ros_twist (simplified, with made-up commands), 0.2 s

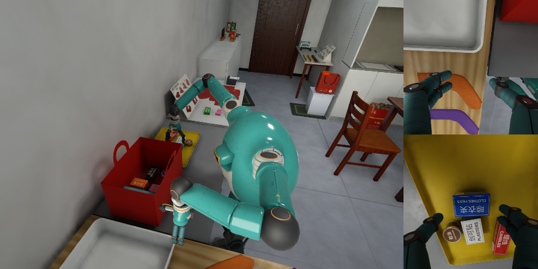R 371 -455 93, 0 0 -100, 85 -52 0, 101, tips 0 -60 146, 12 59 147, -12 59 147. L 385 322 231, 0 0 -100, -40 -92 0, 68, tips 0 43 146, 12 -42 147, -12 -42 147. Base. Camera 410 779 986, -15 -81 -57, -99 16 3

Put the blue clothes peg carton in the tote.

right_twist: {linear: {x: -0.007, y: -0.014, z: -0.080}, angular: {x: 0.00, y: 0.00, z: 0.00}}
right_gripper: {position: 0.102}
right_thumb: {thumb_x: 0.000, thumb_y: 0.000, thumb_z: 0.000}
right_index: {index_x: 0.000, index_y: 0.000, index_z: 0.000}
right_middle: {middle_x: 0.000, middle_y: 0.000, middle_z: 0.000}
left_twist: {linear: {x: 0.000, y: 0.000, z: 0.000}, angular: {x: 0.00, y: 0.00, z: 0.00}}
left_gripper: {position: 0.068}
left_thumb: {thumb_x: 0.000, thumb_y: 0.000, thumb_z: 0.000}
left_index: {index_x: 0.000, index_y: 0.000, index_z: 0.000}
left_middle: {middle_x: 0.000, middle_y: 0.000, middle_z: 0.000}
cmd_vel: {linear: {x: 0.000, y: 0.000}, angular: {z: 0.00}}
